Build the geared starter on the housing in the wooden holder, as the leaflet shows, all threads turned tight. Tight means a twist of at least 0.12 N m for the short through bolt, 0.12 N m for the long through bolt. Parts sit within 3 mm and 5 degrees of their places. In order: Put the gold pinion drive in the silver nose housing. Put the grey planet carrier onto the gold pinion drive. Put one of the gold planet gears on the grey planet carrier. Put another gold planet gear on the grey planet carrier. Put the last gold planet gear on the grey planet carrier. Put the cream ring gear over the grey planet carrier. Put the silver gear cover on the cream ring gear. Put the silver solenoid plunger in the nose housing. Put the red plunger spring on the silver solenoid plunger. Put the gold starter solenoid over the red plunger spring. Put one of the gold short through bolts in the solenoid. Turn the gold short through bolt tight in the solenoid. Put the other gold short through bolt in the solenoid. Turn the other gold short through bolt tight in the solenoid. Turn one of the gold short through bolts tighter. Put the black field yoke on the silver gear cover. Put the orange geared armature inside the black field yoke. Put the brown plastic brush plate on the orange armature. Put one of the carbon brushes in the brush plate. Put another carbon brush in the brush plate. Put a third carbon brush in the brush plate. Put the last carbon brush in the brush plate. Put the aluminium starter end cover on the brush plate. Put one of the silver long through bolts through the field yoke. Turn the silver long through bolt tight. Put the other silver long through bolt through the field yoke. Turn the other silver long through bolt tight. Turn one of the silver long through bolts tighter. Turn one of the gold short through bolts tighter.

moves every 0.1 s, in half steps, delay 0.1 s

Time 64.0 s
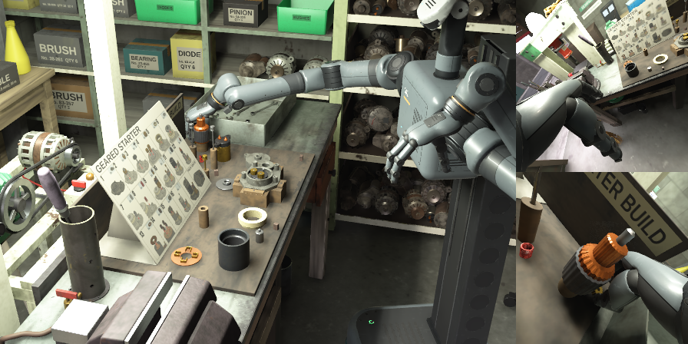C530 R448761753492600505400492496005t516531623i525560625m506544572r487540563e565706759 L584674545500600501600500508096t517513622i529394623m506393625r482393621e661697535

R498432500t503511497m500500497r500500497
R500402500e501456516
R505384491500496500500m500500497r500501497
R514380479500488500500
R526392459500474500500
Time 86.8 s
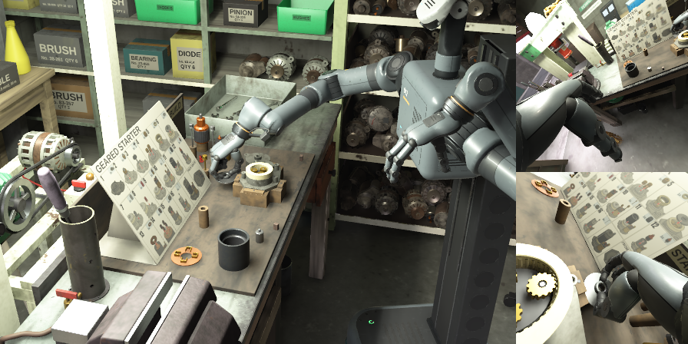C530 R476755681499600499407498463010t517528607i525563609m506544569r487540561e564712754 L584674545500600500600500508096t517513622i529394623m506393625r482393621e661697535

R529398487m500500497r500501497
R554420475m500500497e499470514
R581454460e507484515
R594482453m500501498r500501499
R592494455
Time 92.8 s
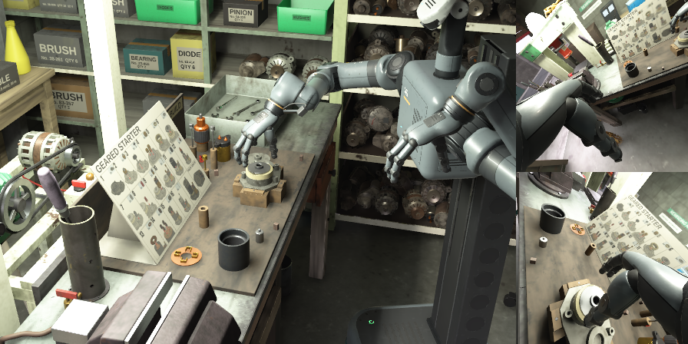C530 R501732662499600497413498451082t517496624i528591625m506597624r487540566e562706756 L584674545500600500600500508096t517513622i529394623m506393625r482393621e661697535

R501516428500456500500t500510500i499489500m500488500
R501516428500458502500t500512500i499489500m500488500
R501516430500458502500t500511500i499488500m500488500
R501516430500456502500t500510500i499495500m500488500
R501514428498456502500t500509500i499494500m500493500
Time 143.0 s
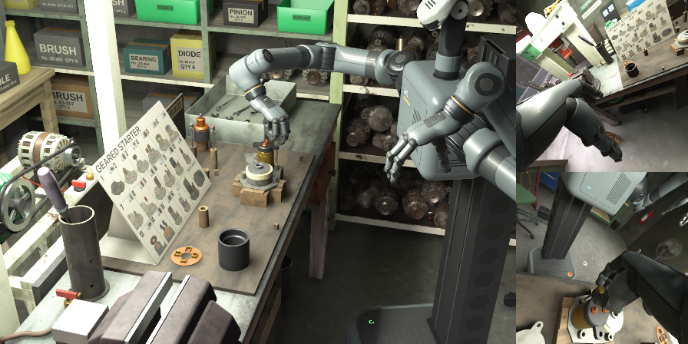C530 R515727683504600498573496432014t517531623i525561624m506561624r487540566e557689756 L584674545500600500600500508096t517513622i529394623m506393625r482393621e661697535

R500500500500526500500t500503501i500501500m500501500
R502500502500552500500t500503501m500501500e538484539
R502500502500576500500t500499500i500499500m500498499
R504500502498586502500t500504498i500496499m500495498r500500499
R504500500498588502500t501509496i499493498m500492497r500500497
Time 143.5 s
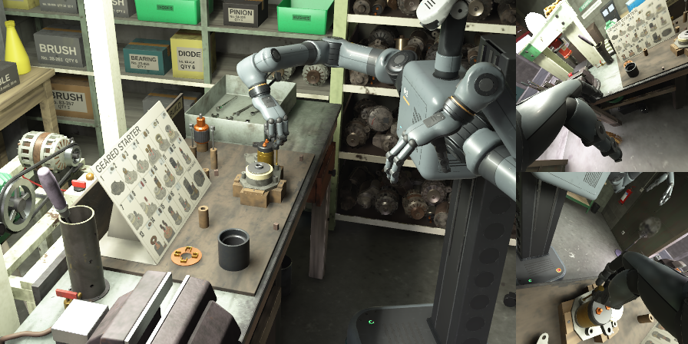C530 R515727683502600497536496407010t517534624i525561625m506559625r487540566e569684767 L584674545500600501600500508096t517513622i529394623m506393625r482393621e661697535

R504500500500588500500t501511496i499493498m500492497
R502498500500590500500r500500497e567444534
R502500500500588500500r500500497
R502498500498584502500r500500497
R502498498498568502500r500500497
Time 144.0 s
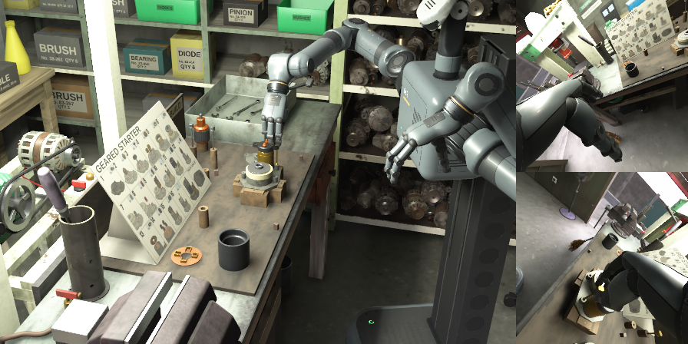C530 R516727683499600497464497407006t517536622i525559624m506557624r487540562e582675774 L584674545500600501600500508096t517513622i529394623m506393625r482393621e661697535

R502498498498550500500r500500497
R502498498498528500500
Rt501507498i500495499m500495498r500501498
Rt500505499i500497499
Rr500501499
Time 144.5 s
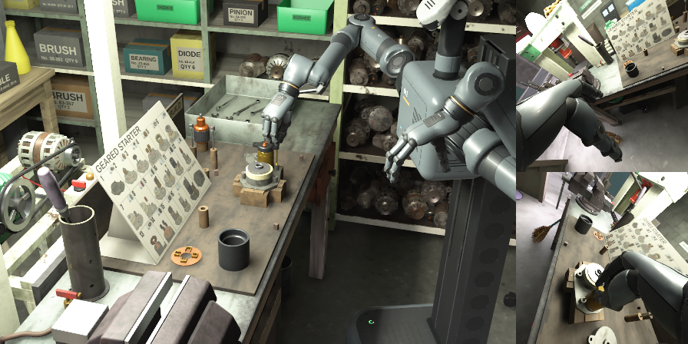C530 R516727682497600497432496427006t517536623i525559624m506557625r487540558e586673775 L584674545500600500600500508096t517513622i529394623m506393625r482393621e661697535

Rm500496498r500501499
Rt500502499i500499500m500499499
Rt500500499i500501500m500501500r500499501
Rt500499500i500501500m500501500r500499501
Rt500498500i500502500m500502500
Rt500498500i500503500m500503500
Rt500496500i500504500m500504500
Rt500498500m500504500
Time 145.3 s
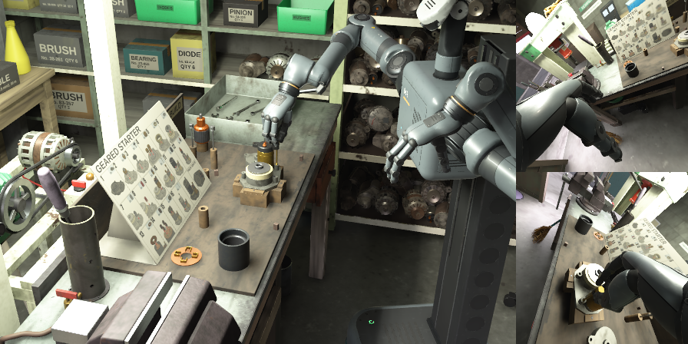C530 R516727682497600497432496427012t517533623i525562625m506560625r487541558e586673775 L584674545500600500600500508096t517513622i529394623m506393625r482393621e661697535

hold
Rm500503500r500500502
Rt500499501r500499505
Rm500501500r500499506
Rt500499501r500500506
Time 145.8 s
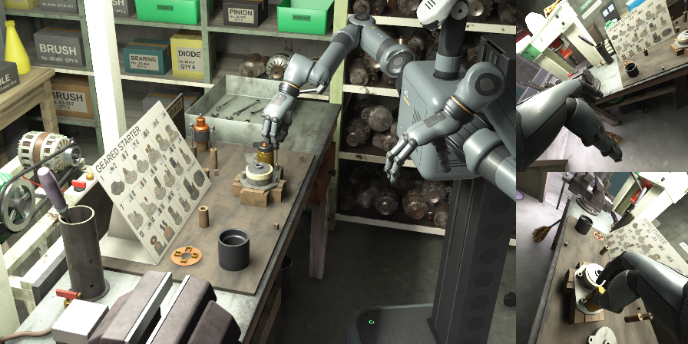C530 R516727682497600497432496427018t517530623i525564625m506565625r487540561e586673775 L584674545500600500600500508096t517513622i529394623m506393625r482393621e661697535

R500500502500490500500t500499500
R500500502502476500500
R498500502502452500500r500500501
R496500502500430500500
R496500500500418500500
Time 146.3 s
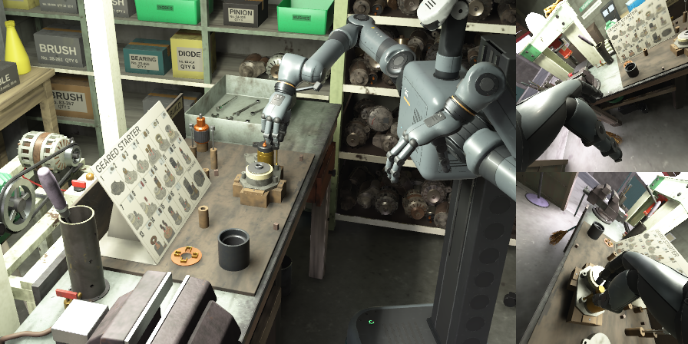C530 R516727683498600497453497412019t516529623i525564625m506565625r487540566e585673775 L584674545500600500600500508096t517513622i529394623m506393625r482393621e661697535

R498500500500414500500
R498498500500412498500
R498498500500410498500
R498500500500410500500
R498502500500412500500e433528446
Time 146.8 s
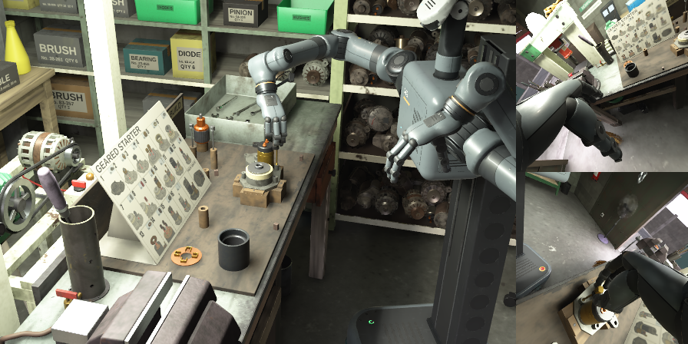C530 R516727683502600496531495405019t516529623i525564625m506565625r487540566e571683768 L584674545500600500600500508096t517513622i529394623m506393625r482393621e661697535

R498502500502428500500
R498500500502446500500
R500502502502468500500
hold
hold
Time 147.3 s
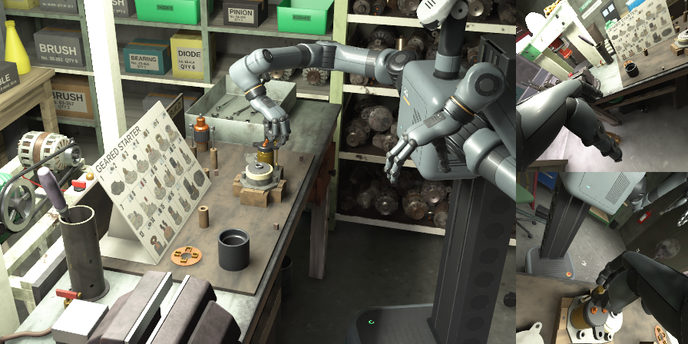C530 R515727683504600497573495432019t516529623i525564625m506565625r487540566e558688757 L584674545500600500600500508096t517513622i529394623m506393625r482393621e661697535

hold
hold
Rt500502500i500498500m500498500
Rt500505500i500495500m500494500
hold
Rt500505500i500495500m500494500
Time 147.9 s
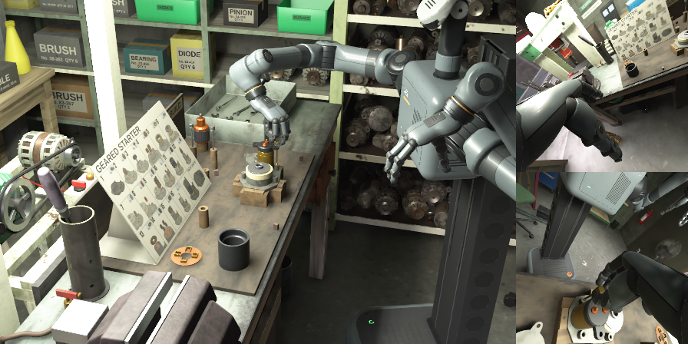C530 R515727683504600497573495432013t516532624i525561625m506561625r487540566e558688757 L584674545500600501600500508096t517513622i529394623m506393625r482393621e661697535

R500500500500512500500t500504500
R500500500500526500500t501500500i500499500m500498499
R500500500500552500500t501505498i500497499m500497498
R502500500500576500500t501510497i500495498m500495497r500500497
R504500502500586500500t501513496i499493497m500494497e568464558
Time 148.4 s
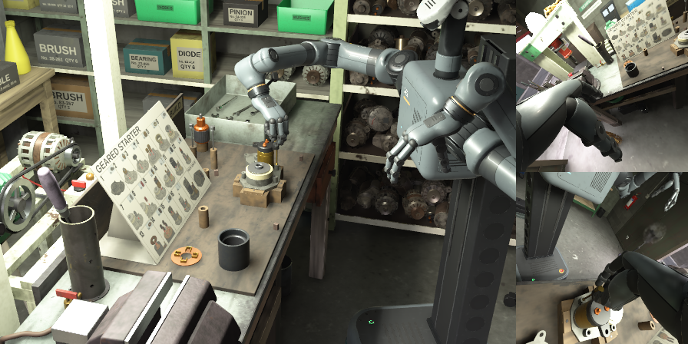C530 R515727683503600497551496414008t517535623i525559625m506559625r487540566e562687761 L584674545500600501600500508096t517513622i529394623m506393625r482393621e661697535

R504498500500588502500r500500497
R502498498500588500500m500493497r500500497
R502498498498588500500r500500497
R502500500498586502500r500500497
R502498500500584502500r500500497
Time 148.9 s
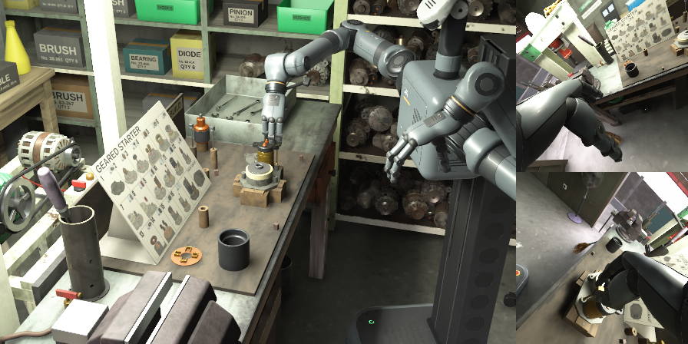C530 R516727683499600497472497404006t516536623i525558624m506558624r487540561e579677773 L584674545500600501600500508096t517513622i529394623m506393625r482393621e661697535

R502498498498568500500
R502498498498550500500i499493498r500501498
R500498498498528500500
R500498498
R500498498500502500500t503511496r500501499
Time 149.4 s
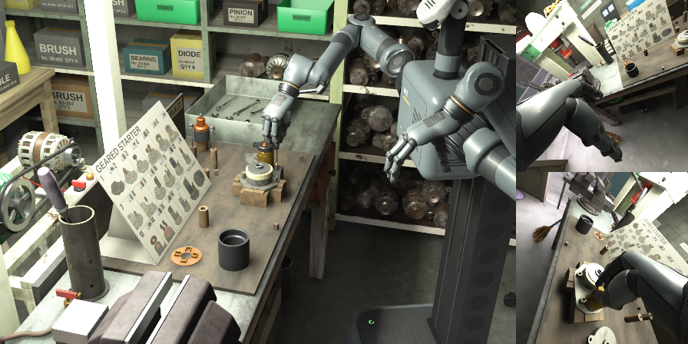C530 R516727682497600497432496427006t516536623i524558624m506557624r487541558e586673775 L584674546500600500600500508096t517513622i529394623m506393625r482393621e661697535

hold
hold
Rt503510497i500496498m500496498r500501499
Rt501504499i500498499m500499499
Rt500499500i500501500m500501500r500499500
Rt500499500i500501500m500501500r500499501
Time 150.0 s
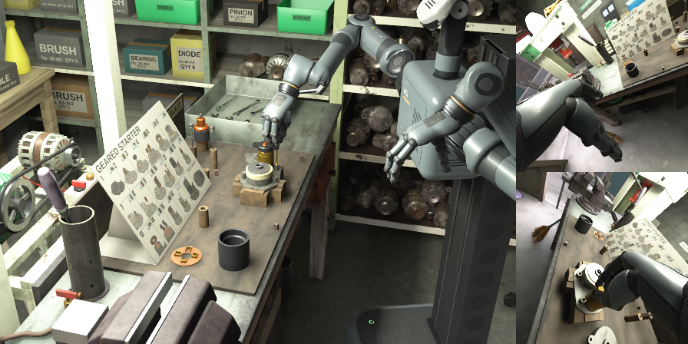C530 R516727682497600497432496427007t516535623i525558624m506558624r486542557e586673775 L584674546500600500600500508096t517513622i529394623m506393625r482393621e661697535

Rt500498500i500502500m500502500
Rt500498500i500502500m500502500
Rt500496500i500504500m500504500
Rm500504500
Rt500498500i500503500r500500501
Rt501499500m500502500r500499505
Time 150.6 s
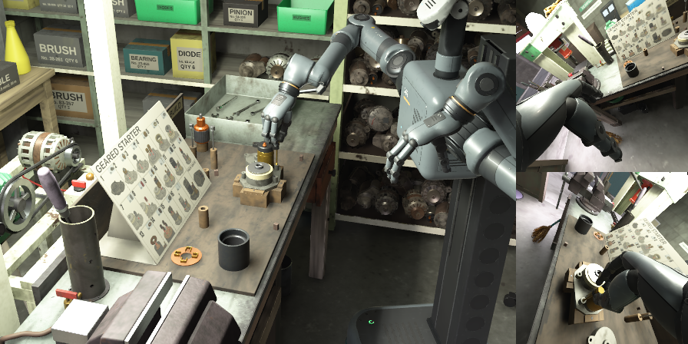C530 R516727682497600497432496427016t516530623i525562624m506562624r487542557e586673775 L584674545500600500600500508096t517513622i529394623m506393625r482393621e661697535

Rr500499505
Ri500501500r500499506
Rr500500505
R500500502500490500500
R500500502500476500500r500500502
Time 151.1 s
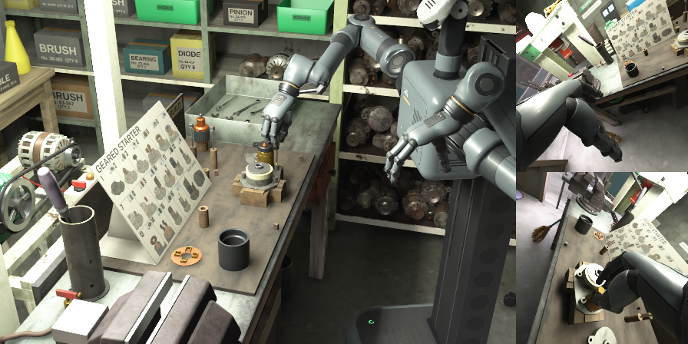C530 R516727682497600497432496426019t517529623i525564624m506564624r487540565e586673775 L584674545500600500600500508096t517513622i529394623m506393625r482393621e661697535

R498500502500452500500
R498500502502430500500
R498500502500418500500
R498500500500412500500
R498498500500410500500e433538466
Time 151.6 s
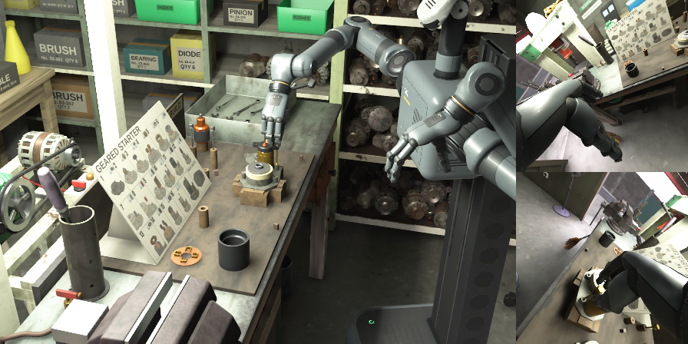C530 R516727683499600496474496404019t517529623i525565624m506564624r487540566e581675774 L584674545500600500600500508096t517513622i529394623m506393625r482393621e661697535

R498498500500410498500
R498500500500412498500
R496500500502412500500
R498502502502426500500
R498502502502446500500e458508458
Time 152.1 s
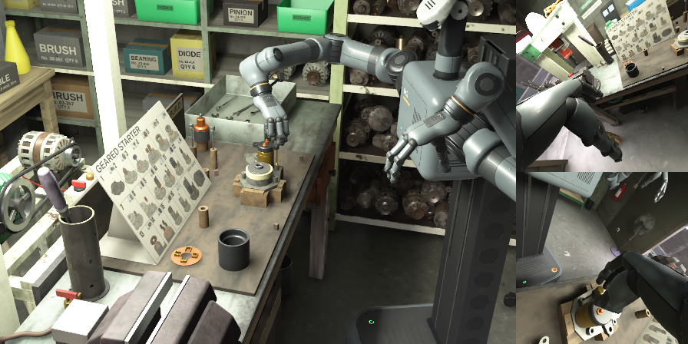C530 R515727683503600496553495415019t517529623i525565624m506564624r487540566e563685762 L584674545500600500600500508096t517513622i529394623m506393625r482393621e661697535

R500500500502470500500
R500500500
hold
hold
hold
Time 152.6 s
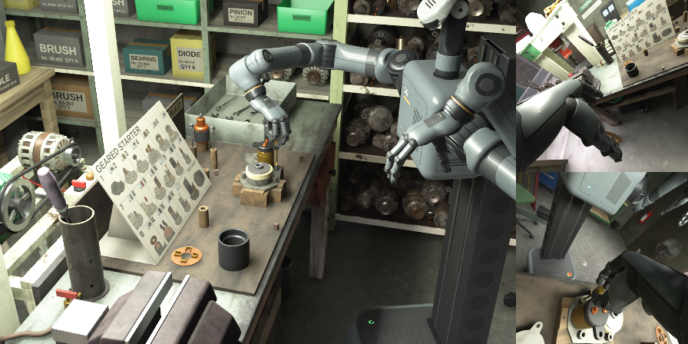C530 R515727683504600497573495432019t517529623i525565624m506564624r487540566e558687757 L584674545500600500600500508096t517513622i529394623m506393625r482393621e661697535

Rt500501500m500499500
Rt500504500i500496500m500495500
R500500502
Rt500504500i500496500m500495500
R500500500500510500500t500503500i500496500m500495500
R502500500500526500500t500503500i500501500m500500499
R502500500500554500500t500501500i500501500m500501499
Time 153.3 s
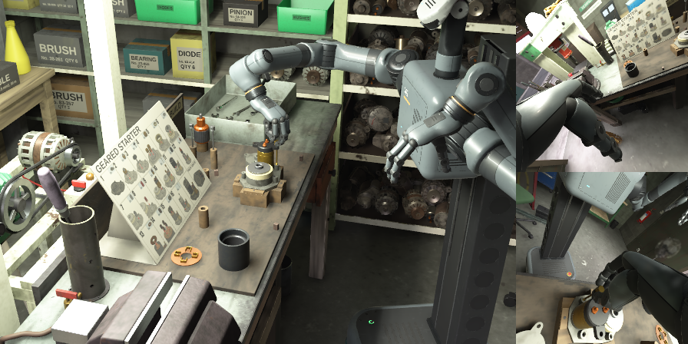C530 R515727683504600497571495430010t517534623i525561625m506559625r487540566e558687757 L584674545500600501600500508096t517513622i529394623m506393625r482393621e661697535

R502500502500576500500t501504499i500498500m500497499
R504498500500586502500t501508497i500495498m500494498r500500497e568468556
R504498500500588502500t502512496i499493498m500492497
R504498498498588500500t501510497r500500497
R504500498498588500500m500494498r500500497
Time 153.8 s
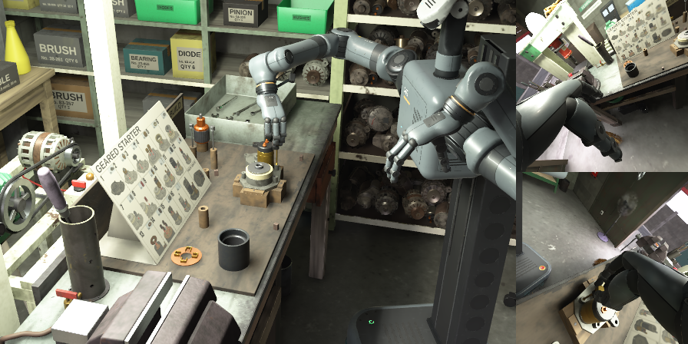C530 R516727683501600497512497401006t517536623i525560624m506558624r487540564e573681769 L584674545500600501600500508096t517513622i529394623m506393625r482393621e661697535

R502500500498586500500r500500497
R502498498498582500500t501510497i500494498r500500497
R502498498498568500500r500500497
R502498498498550502500
R502498498500528502500r500501497
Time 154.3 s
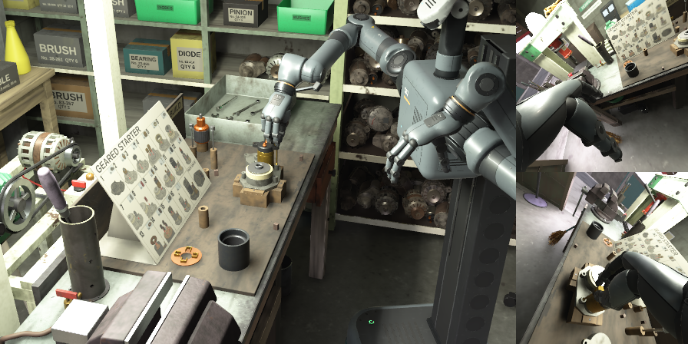C530 R516727683498600497442496419006t516536623i525559624m506557624r487540560e585672775 L584674545500600501600500508096t517513622i529394623m506393625r482393621e661697535

hold
R500498498500502500500
Rr500501499
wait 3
Rt501506498i500497499m500497499
Rt500501500i500499500m500499500
Rt500499500i500501500m500501500
Rt500499500i500502500m500502500
Rt500498500i500503500m500503500
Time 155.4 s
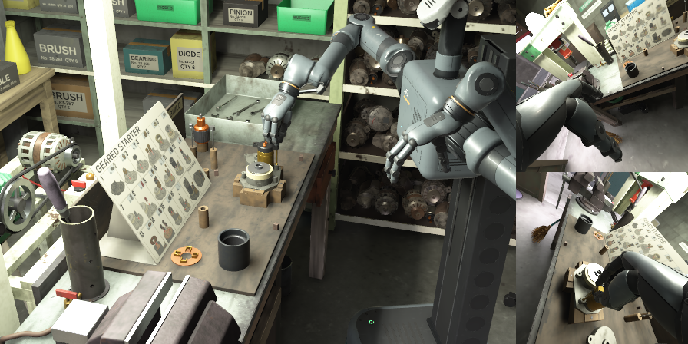C530 R516727682497600497432496427008t516535623i525560624m506557625r486542557e586672775 L584674545500600500600500508096t517513622i529394623m506393625r482393621e661697535

Rt500498500i500503500m500503500
Rt500497500i500503500m500504500
Ri500501500
Rm500503500r500499503
Rt501498500i500501500m500502500r500499505
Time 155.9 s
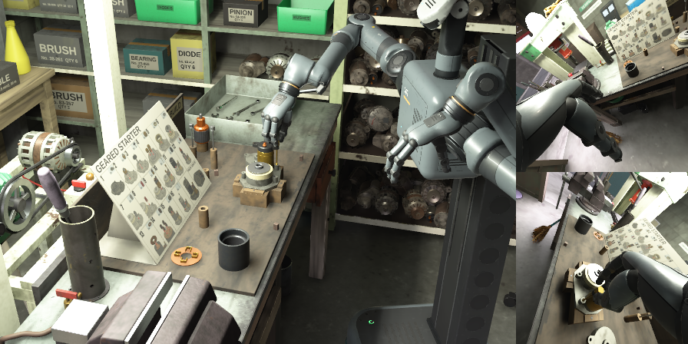C530 R516727682497600497432496427016t516531623i525563624m506562625r486542557e586672775 L584674545500600500600500508096t517513622i529394623m506393625r482393621e661697535

Rr500498506
Rr500499506
R500500500500494500500r500499505
R500500502500484500500
R500500502500466500500r500500502
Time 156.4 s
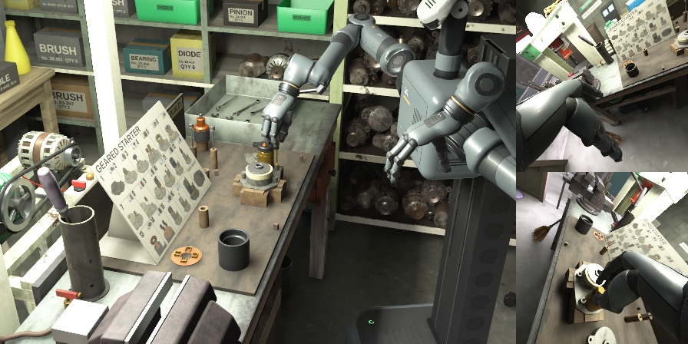C530 R516727682497600497433496426019t517529623i525564624m506564625r487540565e586672775 L584674545500600500600500508096t517513622i529394623m506393625r482393621e661697535

R498502502502442498500
R498500502502422498500
R498498500500414500500e452524480
R498498500498412500500
R498500500500410500500
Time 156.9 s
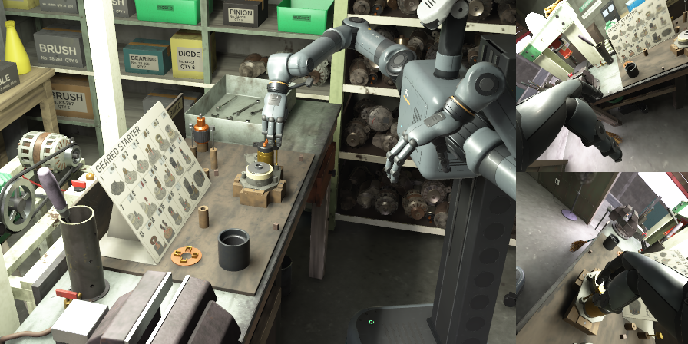C530 R516727683500600497482497402019t517529623i525564624m506564625r487540566e579675773 L584674545500600500600500508096t517513622i529394623m506393625r482393621e661697535

R496500500500410500500
R496500500500410500500e429534448
R496500502502418500500
R498502502502436500500
R500502500502458500500
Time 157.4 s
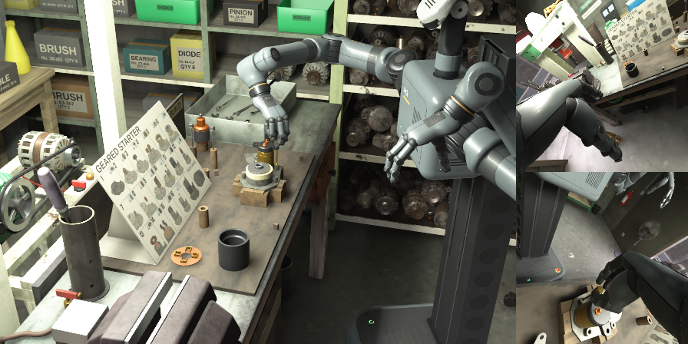C530 R515727683503600496563495422019t517529623i525564624m506564625r487540566e560686759 L584674545500600500600500508096t517513622i529394623m506393625r482393621e661697535

R500500502502480500500
hold
R500500500502500500500
hold
hold
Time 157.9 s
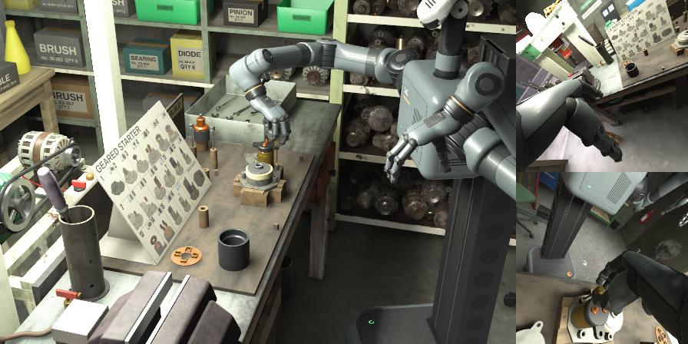C530 R515727683503600497573496432019t517529623i525564624m506564625r487540566e558686757 L584674545500600500600500508096t517513622i529394623m506393625r482393621e661697535

hold
Rt500504500i500496500m500495500
R500502502
Ri500496500m500495500
R500500500500502500500t500504500i500496500
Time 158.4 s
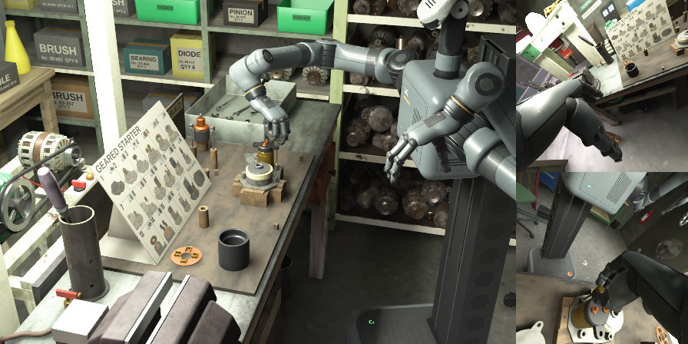C530 R515727683503600498573496432012t517532623i525561624m506561625r487540566e558686757 L584674545500600500600500508096t517513622i529394623m506393625r482393621e661697535

R500498500500512500500i500501500m500500499
R500500500500526500500t500503500i500501500
R502500500500552500500t500502499i500498499m500497499e538482539
R504500500500576500500t501506498i500495499m500494499r500500498
R506498499498586500500t501511496i499492498m500493498r500500497
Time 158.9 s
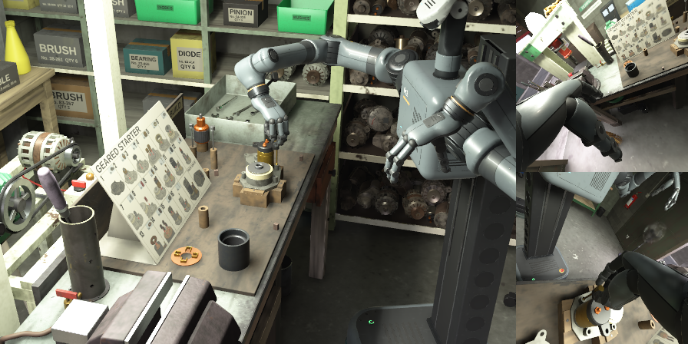C530 R515727683503600497551496414009t517535623i525561624m506559624r487540566e562685761 L584674545500600501600500508096t517513622i529394623m506393625r482393621e661697535

R504498500498588500500t501511496
R504498500498588500500t501511496m500494497r500500497
R502498500500588502500r500500497
R502500498500586502500t502510497
R502498498500582500500r500500497
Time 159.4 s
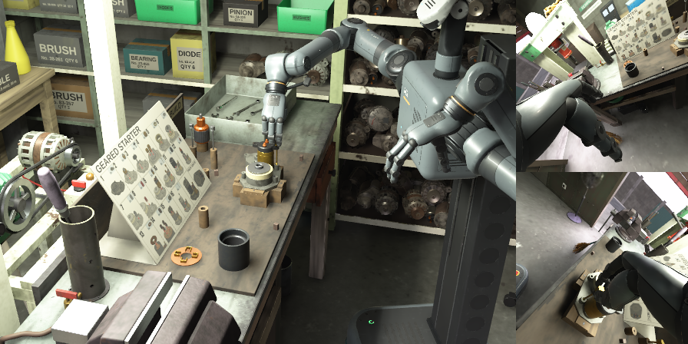C530 R516727683499600497472497404006t516536622i525559624m506558624r487540562e580675773 L584674545500600501600500508096t517513622i529394623m506393625r482393621e661697535

R502498498498568500500
R502498498498550500500
R502498498498528502500r500501498
hold
R500498498500502500500t502509497m500495498r500501498
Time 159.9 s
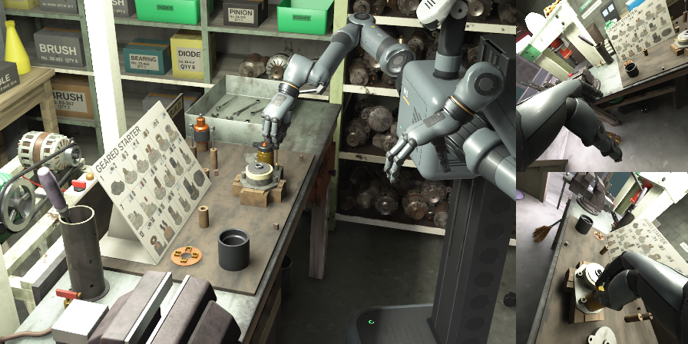C530 R516727682497600497432496427006t516536623i525558624m506557624r487541558e586672775 L584674546500600500600500508096t517513622i529394623m506393625r482393621e661697535

Rr500501499
Rt502510497r500501499
Rt502509498i500496499m500496499
Rt501503499i500499499m500499499
Rt500499500i500501500m500501500r500499500
Ri500501500m500501500
R502498500t500498500i500502500m500502500
Rt500498500i500503500m500503500
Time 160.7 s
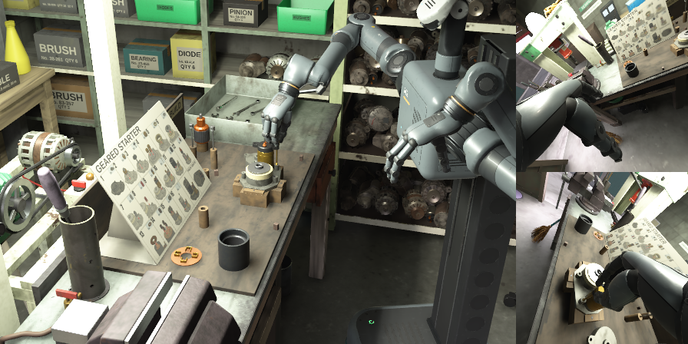C530 R516727682497600497432496427009t516534623i525560624m506558624r487541557e586672775 L584674545500600500600500508096t517513622i529394623m506393625r482393621e661697535

Rt500497500i500504500m500504500
Rm500503499
Rt500499500
Rm500502500r500500503
Rt501499500r500499505
Ri500501500r500499505
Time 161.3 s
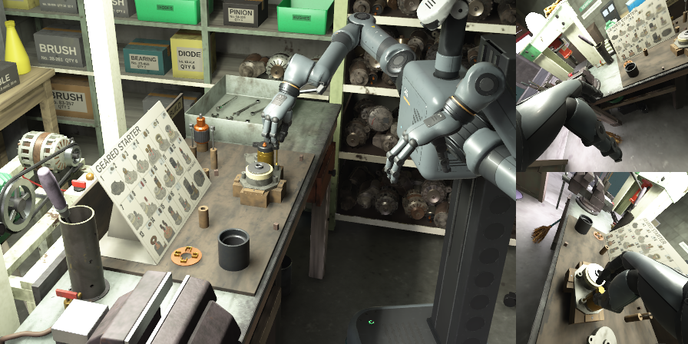C530 R516727682497600497432496427016t516531623i525564624m506563624r487541557e586672775 L584674545500600500600500508096t517513622i529394623m506393625r482393621e661697535

R500500500500498500500t501498500r500499506
R500500500500490500500r500500505
R498500502500476500500m500501500
R498500504502452500500
R498500502502430500500r500500501
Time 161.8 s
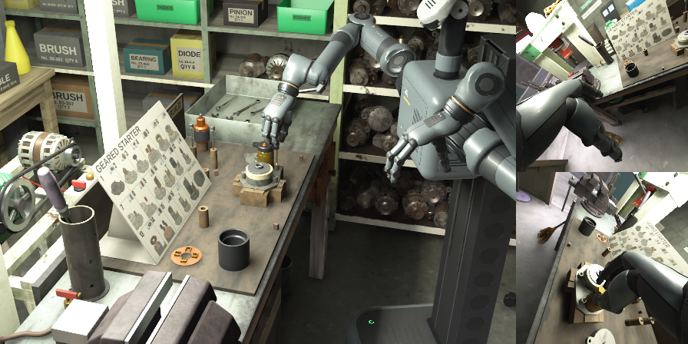C530 R516727682498600497438496421019t517529623i525565624m506564624r487540566e586672775 L584674545500600500600500508096t517513622i529394623m506393625r482393621e661697535

R498500500500418500500e458514484
R498500498498414500500
R498498500500412500500
R498500500500410498500
R496500500500410498500
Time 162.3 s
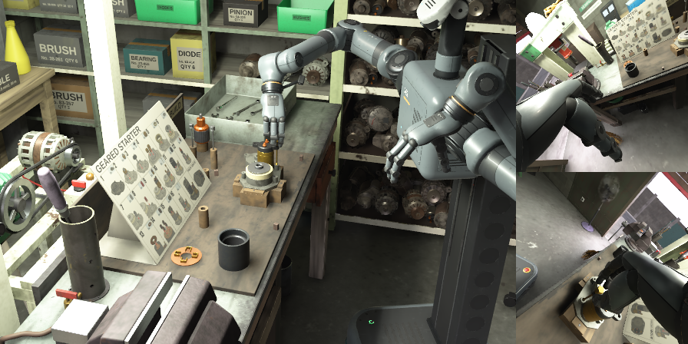C530 R516727683500600496506496400020t517529623i525565624m506565624r487540567e575677770 L584674545500600500600500508096t517513622i529394623m506393625r482393621e661697535

R496502500502412500500
R498500502502428500500
R498500502502446500500e460506462
R500500502502468500500
hold
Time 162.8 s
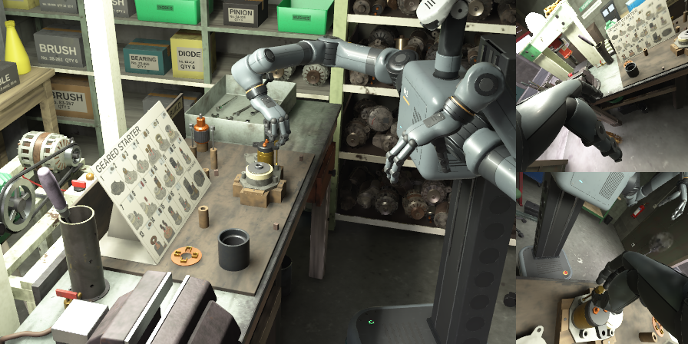C530 R515727683503600496569495428020t517529623i525565624m506565624r487540567e559685758 L584674545500600500600500508096t517513622i529394623m506393625r482393621e661697535

hold
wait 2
Ri500499500m500499500
R500502500t500503500i500496500m500496500
hold
R500500500500502500500t500503500i500496500m500496500
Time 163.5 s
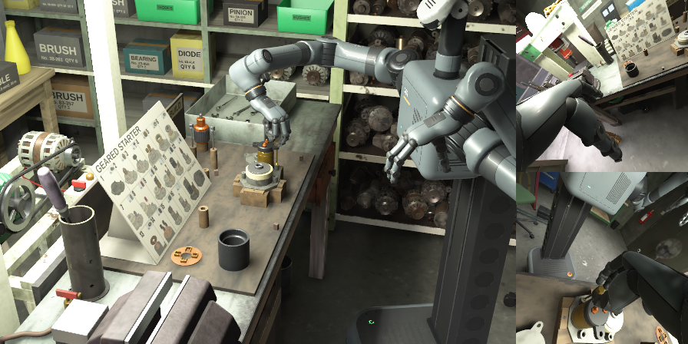C530 R515727683504600497573496432018t517529623i525564624m506564624r487540567e558685757 L584674545500600501600500508096t517513622i529394623m506393625r482393621e661697535

R500498500500512500500t500503500i500496500m500496500
R500498500500526500500i500499500m500495500
R502500500500552500500t500503500i500501500m500501500
R502500500500576500500t500503501m500501500
R504500502500586500500t500499500i500499499m500499499
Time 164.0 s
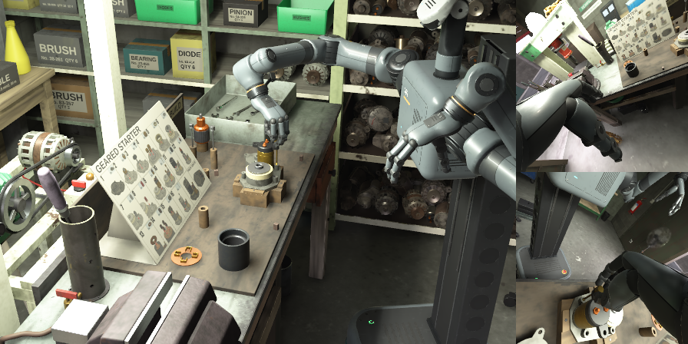C530 R515727683503600497557496418010t517533623i525561625m506559625r487540567e562684761 L584674545500600501600500508096t517513622i529394623m506393625r482393621e661697535

R504500500498588502500t500504499i500496499m500495499r500500499
R504500498498588502500t501508497i499493499m500493498r500500497e570452540
R502500500500588500500t501511496i499493498m500493497
R502500500500586500500r500500497
R502500500498584500500t501511497i499493498m500494498r500500497
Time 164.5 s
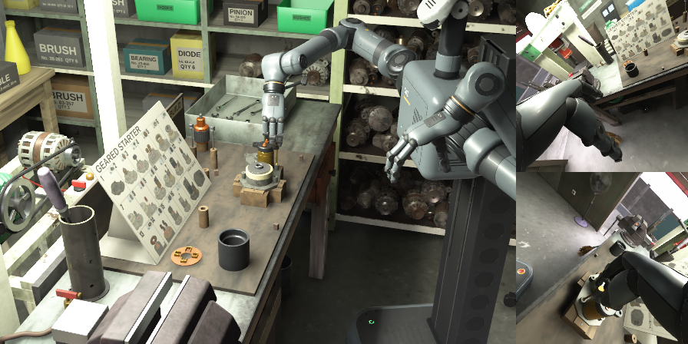C530 R516727683500600497473497404007t517536623i525559625m506557624r487540564e582672774 L584674545500600501600500508096t517513622i529394623m506393625r482393621e661697535

R502498498498568502500r500500497
R502498498498550502500r500500497
R502498498498528500500r500500497
R500498500500512500500t502509497i500494498m500495498
Rt502508497i500495498m500496498r500501498
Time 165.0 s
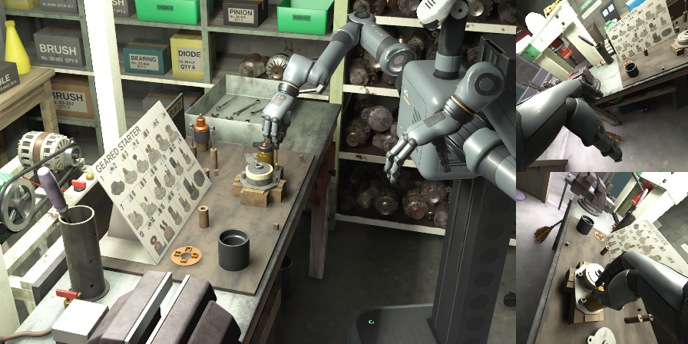C530 R516727682497600497433496426006t517535623i525559625m506557625r487540560e586671775 L584674545500600500600500508096t517513622i529394623m506393625r482393621e661697535

Rt501507497r500501498
R502500500t501506498i500496499m500497499
Rt500502500i500499500m500499500r500499500
Rt500500501i500501500m500501500r500499501
Rt500499500i500501500m500501500
Rt500498500i500502500m500502500r500500501
Rt500498500i500502500m500503500
Rt500495500i500505500m500506500r500500501
